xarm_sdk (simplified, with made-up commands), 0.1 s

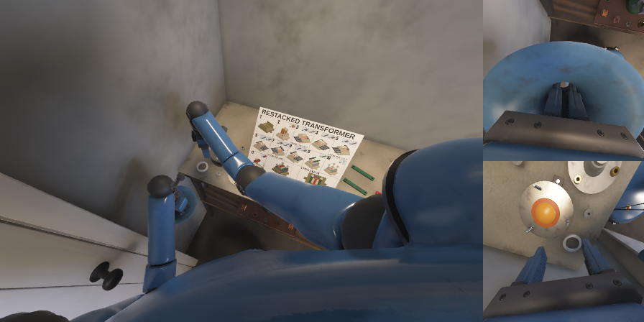R 623 -18 121, 0 0 -100, -99 16 0, 65. L 400 145 53, 0 0 -100, -65 -76 0, 13. Base. Head -17 57. Camera 97 -21 798, 52 -16 -84, -30 -96 0
right.set_servo_cartesian([623.2, -18.2, 120.7, -179.9, 0.2, -99.5])
right.set_gripper_position(592)
left.set_servo_cartesian([400.1, 145.5, 53.2, 179.9, 0.0, -40.8])
left.set_gripper_position(119)
base.move(0.0, 0.0, 0.0)
head.move(-17.2, 57.2)

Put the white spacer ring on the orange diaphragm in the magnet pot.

right.set_servo_cartesian([613.5, 20.5, 110.3, -180.0, 0.2, -99.5])
left.set_servo_cartesian([400.0, 145.7, 53.6, 179.8, -0.1, -40.8])
left.set_gripper_position(164)
base.move(0.0, 0.1, 0.0)
